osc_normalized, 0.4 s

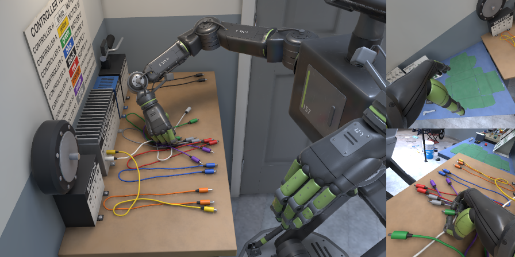R 415 -281 866, -42 2 -91, 5 100 0, 8, tips 17 31 106, 18 64 108, 6 43 74, -10 40 66, -21 39 59. L 329 333 1232, 0 0 -100, -100 0 0, 96, tips 15 12 123, 21 -106 124, 4 -106 125, -13 -107 122, -28 -104 102. Base. Camera 579 612 1634, -19 -76 -63, -96 26 -2

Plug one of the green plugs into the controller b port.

[-0.003, -0.002, 0.000, 0.000, 0.000, 0.000, 0.83, 0.000, 0.000, 0.000, 0.000, 0.000, 0.000, 0.000, 0.000, 0.000, 0.000, 0.000, 0.000, -0.002, -0.006, -0.001, 0.000, 0.000, 0.000, 0.000, 0.000, 0.000, -1.00, 0.000, 0.000, 0.000, 0.000, 0.000, 0.000, 0.000, 0.000, 0.000, 0.000, 0.000, 0.000, 0.000, 0.000, 0.000, 0.000, 0.000, 0.000]
